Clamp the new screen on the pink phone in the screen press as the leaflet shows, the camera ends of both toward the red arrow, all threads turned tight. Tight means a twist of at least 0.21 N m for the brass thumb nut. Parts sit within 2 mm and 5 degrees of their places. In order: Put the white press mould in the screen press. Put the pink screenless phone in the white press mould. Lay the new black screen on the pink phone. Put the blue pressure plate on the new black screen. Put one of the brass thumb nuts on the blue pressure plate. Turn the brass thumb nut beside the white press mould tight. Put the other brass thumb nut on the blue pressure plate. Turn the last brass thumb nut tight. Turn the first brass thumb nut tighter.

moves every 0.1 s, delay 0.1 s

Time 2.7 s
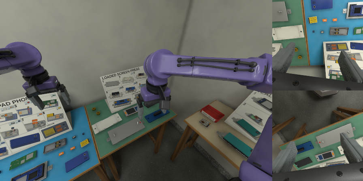C538 R518589324500600500405500470094e597536296 L411588335500600500404500470094e409525252

hold
B505500497
B517500490
B532499480
B545499471
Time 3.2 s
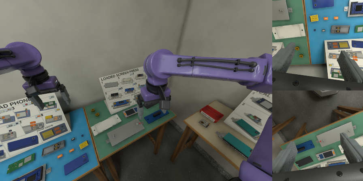C538 R518589324500600501405500470094e597536298 L411587336500600501404500470094e408525254

R500503507 L500504508 B553498466
B556498465
B552498468
B542499476
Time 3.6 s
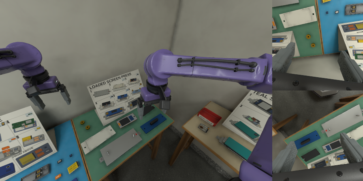C538 R518590323500600500405500470094e598536295 L412589335500600500404500470094e409525251

B527500484
R500498495 L500497494
hold
hold
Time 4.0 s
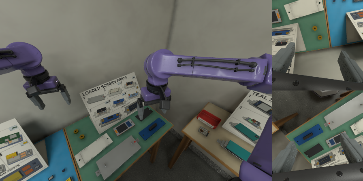C538 R518590323500600500405500470094e597536295 L412588335500600500404500471094e409525251

hold
hold
L500503503
L502506499500503500500
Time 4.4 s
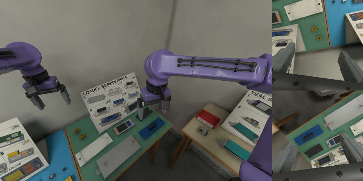C538 R518590323500600500405500470094e597536295 L412588335500600500404500471094e409525251

L504512494500507500500
L508522490500514500500
L510534487500519500500
L513546485500525500500
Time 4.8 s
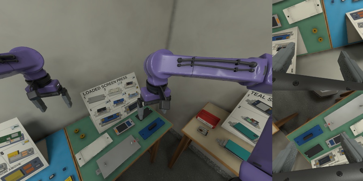C538 R518589324500600500405500470094e597536296 L413594333500600500402500482094e407525251

L516554482500530500500e480511496
L518559479500533500500e478515498
L520561477500535500497e478517501
L520562477500536500500e480519504
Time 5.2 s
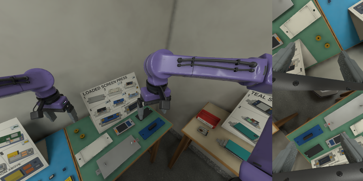C538 R518589324500600500405500470094e597536296 L418611327500600500401500515091e401529250

L520562477500536500500e482520507
L520562478500535499500e484522510
L519561478500534499500e486523512
L517555480500531499500e489522513
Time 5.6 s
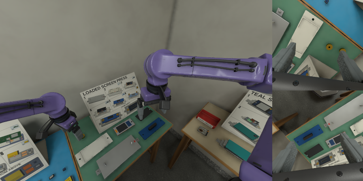C538 R518589324500600500405500470094e597536296 L424631320500600500414500551091e395536253

L515547483500527500500e492519512
L511535487500520500500
L509525490500515500500
L505515494
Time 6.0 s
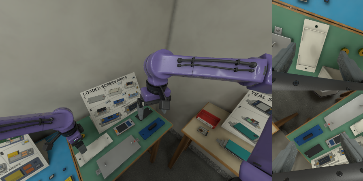C538 R518589324500600500405500470094e597536296 L428644316500600499429500571091e394541257

hold
hold
hold
hold
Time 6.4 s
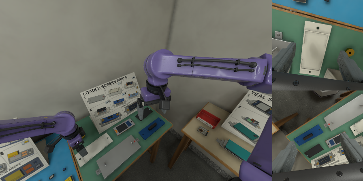C538 R518589324500600500405500470094e597536296 L429646315500600500432500573091e393542257

L504505503
L508511506
L515521511
L520529515
L524534518
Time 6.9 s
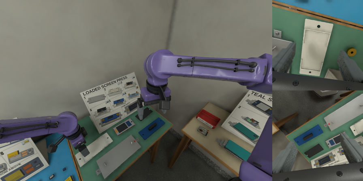C538 R518589324500600500405500470094e597536296 L432650317499600499432500573091e397544263

L524536518501500499500e518524531
L519534515
L513531510
L507526505
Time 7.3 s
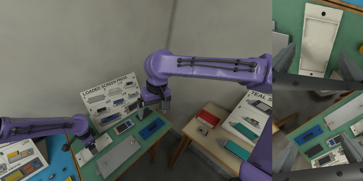C538 R518589324500600500405500470094e597536296 L438660322500600499432500573091e402551271

L503521502
L501513501
L501507500
hold
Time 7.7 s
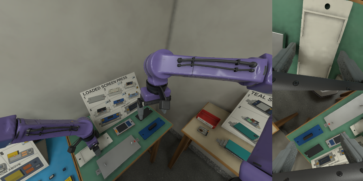C538 R518589324500600500405500470094e597536296 L440667323500600500432500573091e403554274

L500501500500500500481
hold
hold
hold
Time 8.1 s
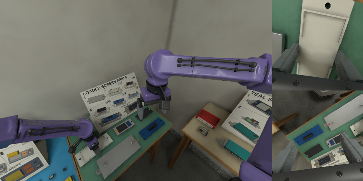C538 R518589324500600500405500470094e597536296 L440667323500600500432500573079e404554274

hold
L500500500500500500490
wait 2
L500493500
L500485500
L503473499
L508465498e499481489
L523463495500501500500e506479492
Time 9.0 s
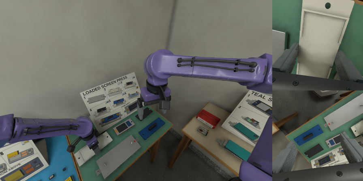C538 R518589324500600500405500470094e597536296 L441661323500600500432500573080e403550272

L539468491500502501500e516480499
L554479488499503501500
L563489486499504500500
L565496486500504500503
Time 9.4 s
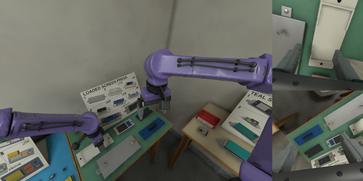C538 R518590324500600500405500470094e597536296 L454653320500600500434500575069e410545273

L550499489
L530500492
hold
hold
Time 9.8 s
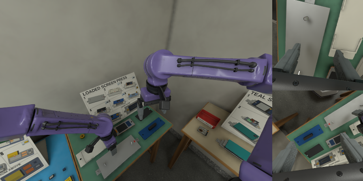C538 R518590324500600500405500470094e597536296 L466653317499600500436499576072e418543276

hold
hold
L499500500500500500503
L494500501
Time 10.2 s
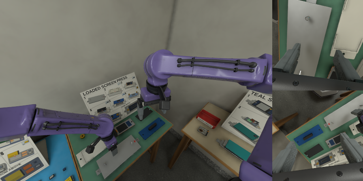C538 R518590324500600500405500470094e597536296 L467653317500600500436499577075e418543275

L486500501500500500503
L475500503
L465500504500499500506
L454500505
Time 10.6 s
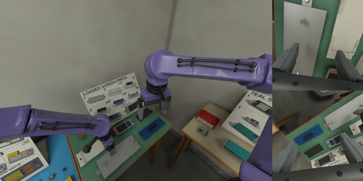C538 R518590324500600500405500470094e597536296 L461653318500600500436500576084e414543274

L448501505500499500504e466505484
L448501505500499500500e466507484
L453501504
L463501503499499500500
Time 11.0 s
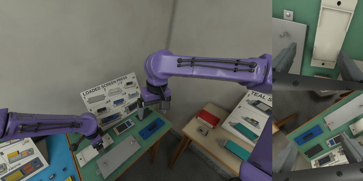C538 R518590324500600500405500470094e597536296 L445653320500600500435500576088e404545269

L474500503
L485500502
L492500501
hold
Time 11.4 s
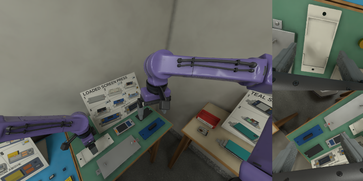C538 R518590324500600500405500470094e597536296 L439653320500600500434500575088e400546267

hold
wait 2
L502505502
L504512503
L507520505
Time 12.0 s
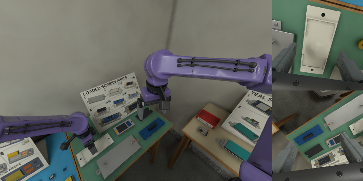C538 R518590324500600500405500470094e597536296 L439654321500600500434500575088e401546268

L508526506
L507527507
L505527504501500500500
L502523502e504515510
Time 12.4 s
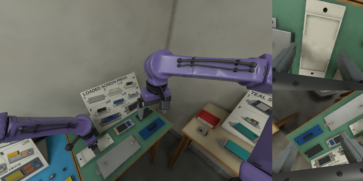C538 R518590324500600500405500470094e597536296 L441661322500600499434500575088e404551273

L501519500e502512507
L500512500e500509504
hold
L500503500
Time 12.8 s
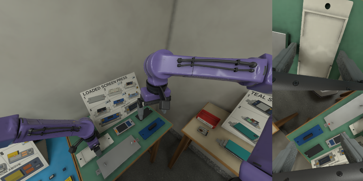C538 R518589324500600500405500470094e597536296 L441667323500600500434500575088e404554274

L500501500500500500484
hold
hold
hold
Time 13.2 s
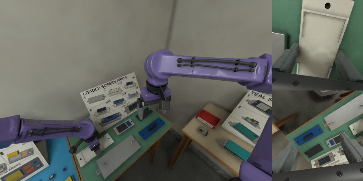C538 R518589324500600500405500470094e597536296 L441667323500600500434500575079e404554275

hold
L500500500500500500490
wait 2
L500493500
L500486500
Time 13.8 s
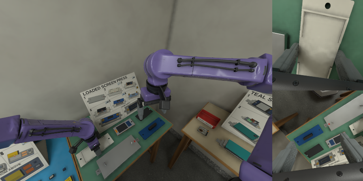C538 R518589324500600500405500470094e597536296 L441667323500600500434500575079e404554274

L502474500
L507465498
L521463495
L537467492e516479498
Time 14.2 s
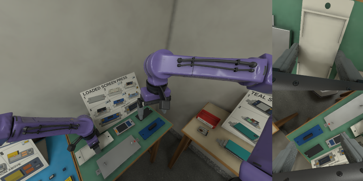C538 R518589324500600500405500470094e597536296 L443658322500600501434500575079e405548271

L553478489499501500500e526484506
L561488487499502500500e534489512
L564495486e539493515
L564499486500502500500e540496515
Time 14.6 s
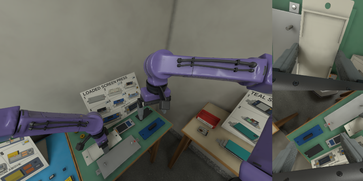C538 R518590324500600500405500470094e597536296 L460653319500600500435500576079e414544274

L556503487
L547507489500502500500
L531511493
L518513496
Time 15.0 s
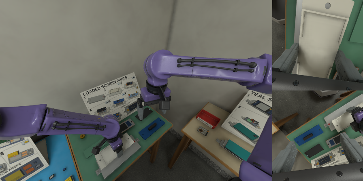C538 R518590324500600500405500470094e597536296 L476654315499600500437500577079e425544278

L508510499
hold
hold
hold
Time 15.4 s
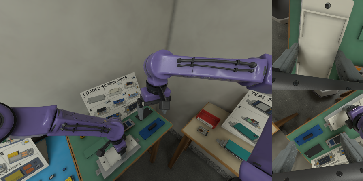C538 R518590324500600500405500470094e597536296 L478657315500600500437500577079e427545279

hold
L500501499
L500504499
L500506499
L500507500
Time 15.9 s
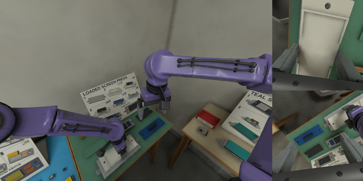C538 R518590324500600500405500470094e597536296 L478658315500600500437500578079e427546280

L500507500
L500507500
L500508500501500499500
L500508500
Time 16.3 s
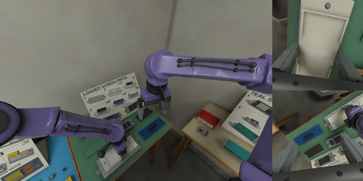C538 R518590324500600500405500470094e597536296 L478660315500600500437500578079e428547281

L500508500
L500508499500500500500
L500507500
L500507500
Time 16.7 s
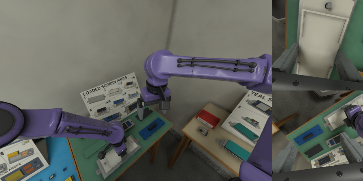C538 R518590324500600500405500470094e597536296 L478663315500600500437500578079e429548281

L500507500
L499507500
L499506500
hold
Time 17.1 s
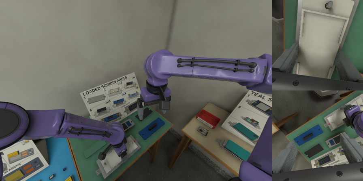C538 R518590324500600500405500470094e597536296 L478665315500600500437500578079e429550282

hold
hold
hold
L500500499500500500511
hold
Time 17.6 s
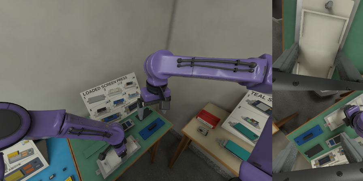C538 R518590324500600500405500470094e597536296 L478666315500600500437500578080e430550282

hold
L500500500
R499502501500498500500 L500498500
R495507504500494500500 L500494500
R490516508500487500500 L500487500e494495496
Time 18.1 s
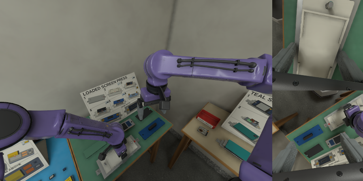C538 R517590324500600500405500469094e597536297 L478665315500600500437500578090e429549282

R484526514500477500500 L499478500
R478537520500469500497 L493470498
R473546526500461500500 L480465494
R469553529500455500496e471531539 L465465487
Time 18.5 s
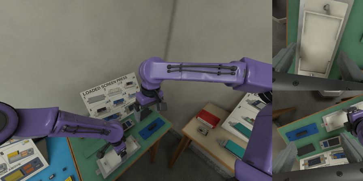C538 R512600329500600500418500443091e591540304 L476657314500600501437500577090e425544279

R466557531500451500500e469537540 L451469483
R465559531501450501500e467541538 L443474479
R464560532501449501500e466543534 L439477478
R465560532501449501497e465544530 L437478477
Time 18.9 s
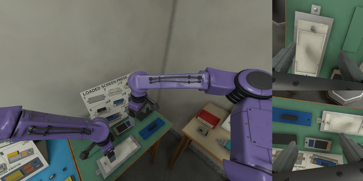C538 R502617339501600500457500410090e581552316 L460648309500600501437499578090e412537268

R465560532500449501500e463546526 L437478477e449491451
R465560532501449501500e462548522 L437478476e450495447
R465560531501450501500e461549518 L437478477e453499443
R467557530501452501500e461548513 L436478477e457502440
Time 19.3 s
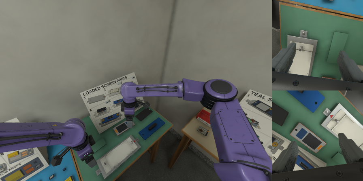C538 R491636349501600499511499401087e569566324 L440641302501600501437500577090e396535252

R470552527501456501500 L436479477e461506437
R475544524501463501497 L437479476e465510436
R481534518501472501500 L438479476e470514436
R487523513501480501500 L441480478e475516440
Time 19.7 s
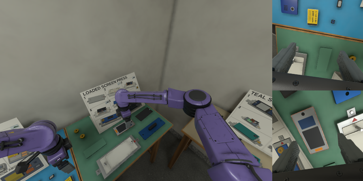C538 R482650357500600499551499414084e558578326 L421634295501600501437500577090e384537232

L448483480e481517448
L457486483e487516458
L467489487
L477492491
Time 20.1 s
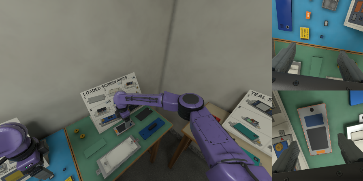C538 R481653359500600500559500419084e556581326 L406629290501600501437500578090e378542217

L486496495
R500500500
hold
hold
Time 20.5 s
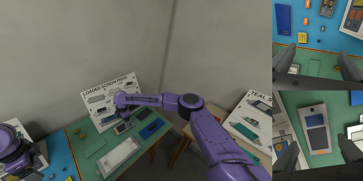C538 R481653359500600500559500419084e556581326 L403628289500600501437500578090e378543214

hold
R500505500
R500511500
R500519501
R499525501
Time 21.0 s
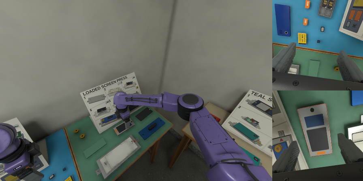C538 R480656359500600500559500419084e555582326 L403628289500600500437500578090e378543214

R500526501
R500525500
R500521500
R500517499
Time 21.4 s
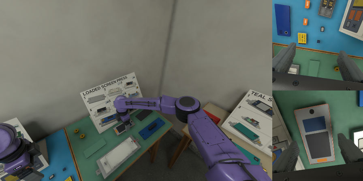C538 R480664359500600500559500419084e554586326 L403628289500600500437500578090e378543214

R500511500
hold
hold
R500501500500500500476
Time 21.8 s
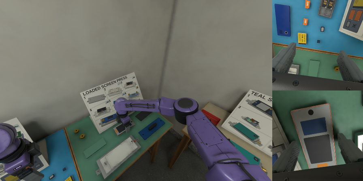C538 R480667359500600500559500419084e553587326 L403628289500600500437500578090e378543214

hold
hold
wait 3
R500493500500500500490
R500484500e503496501
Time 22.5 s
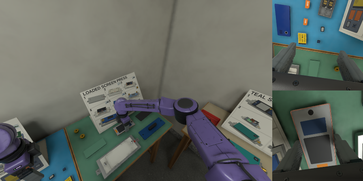C538 R480667359500600500559500419067e553587326 L403628289500600500437500578090e378543214

R500471497
R500462490
R499462473500499500500
R498469455500498499500e513479501
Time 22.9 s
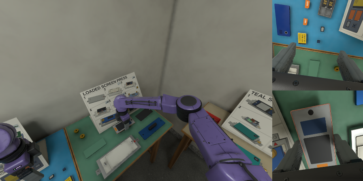C538 R480657356499600500559501419067e556582326 L403628289500600500437500578090e378543214

R497480440
R496489432499497499500
R496496428e505488499
R496499427499497500500e500492499 Le500503499
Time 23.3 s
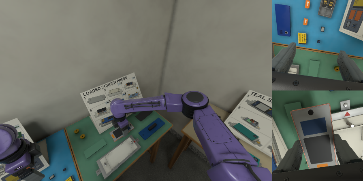C538 R479653338500600501561500421067e559577326 L403629289500600500437500578090e378543214

R497502432e498496500
R498505441499498500500
R498515456
R499523472
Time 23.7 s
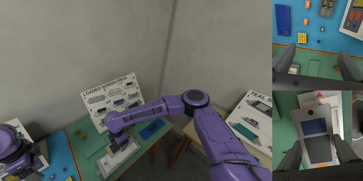C538 R478655319500600500563500422067e558577326 L403629289500600500437500578090e377544215

R499525485
R500522494
R500515497
hold
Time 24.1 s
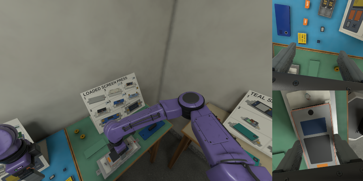C538 R478662315500600500563500422067e556580326 L403629289500600500437500578090e377544214

hold
hold
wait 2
R500502500500499500500
R500504500
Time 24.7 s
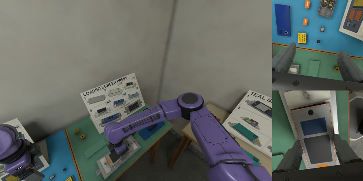C538 R477663315500600500563500422067e556580326 L403629289500600500437500578090e377544214

R500506500
R500507500
R500506500
R500503500501500500500
